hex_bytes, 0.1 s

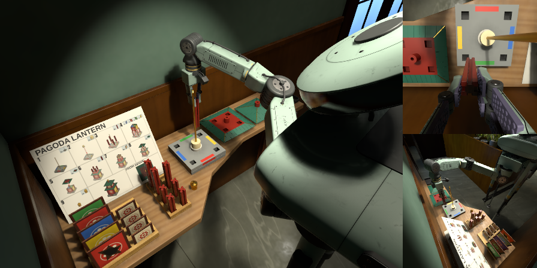R -49 647 969, 0 100 -1, -81 0 -59, 21. Base. Camera 889, -2 66 75, 100 4 0

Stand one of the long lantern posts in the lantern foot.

7FE7CF895800800800EAE800800800
